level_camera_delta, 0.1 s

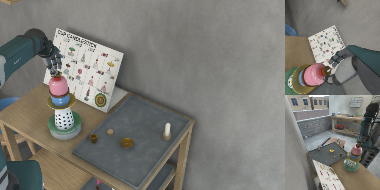R -322 789 1093, 14 99 1, 4 -2 100, 34, tips 15 23 124, 24 72 125, 6 72 125. Base. Camera 1121, 2 64 77, 100 -3 0

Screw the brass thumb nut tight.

R500505500500492494501t500499500i500501500m500501500 B500500500
